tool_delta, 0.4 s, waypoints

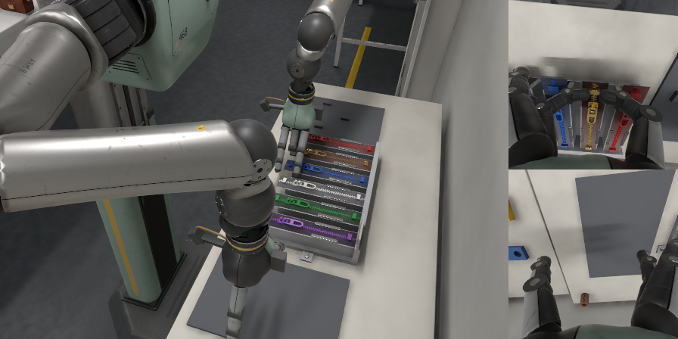R -9 639 396, 1 100 1, 32 -1 95, 126, tips 0 -76 145, 23 102 130, 0 74 147, -23 103 129. L 105 710 856, -1 100 -4, 32 4 95, 11, tips 0 17 129, 23 -91 137, 0 -12 131, -23 -93 137. Base. Camera 761, 0 67 74, 100 0 0

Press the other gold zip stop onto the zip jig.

R500500500t500500500i500502498m500500500 L500499459500500500516t500507500i500491494m500491500r500492494 B500500500
